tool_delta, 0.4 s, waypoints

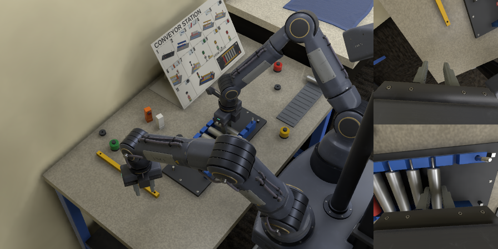R 106 1400 1130, 0 100 0, 64 0 77, 24. L -167 1231 764, 0 100 0, 96 0 27, 34. Base. Camera 1447, -3 77 64, 100 3 0

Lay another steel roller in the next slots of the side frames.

R500500503500500500515 L500500500 B500500500
